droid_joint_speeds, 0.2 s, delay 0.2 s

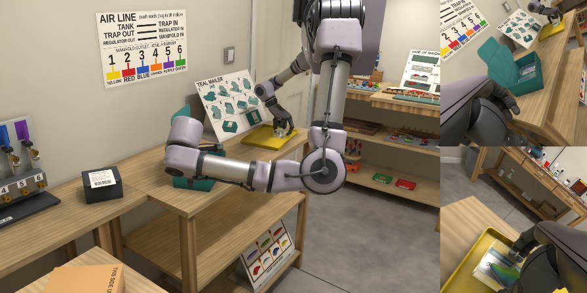R joints -26 59 57 -106 89 -7, 101 -600 23, 0 0 -100, -89 46 0, 51, tips 15 13 125, 23 78 125, 5 78 125, -11 40 63, -27 38 56. L joints -1 30 99 -108 80 110, 391 209 163, 4 -14 -99, -29 95 -14, 31, tips 15 -23 125, 23 -70 126, 5 -70 125, -11 -40 66, -27 -38 59. Torso joints 776. Base. Camera 186 1119 638, 12 -92 -38, -99 -13 0

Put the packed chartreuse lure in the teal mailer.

[-0.14, 0.13, 0.13, 0.17, -0.02, 0.07, 0.63, 0.000, 0.000, 0.000, 0.000, 0.000, 0.000, 0.000, 0.000, 0.000, 0.000, 0.000, -0.009, 0.000, 0.000, 0.000, 0.00, -0.01, 0.00, -0.01, 0.00, 0.00, 0.67, 0.000, 0.000, 0.000, 0.000, 0.000, 0.000, 0.000, 0.000, 0.000, 0.000, 0.000, 0.000, 0.000, 0.000, 0.000, 0.000, 0.000, 0.000, 0.00]
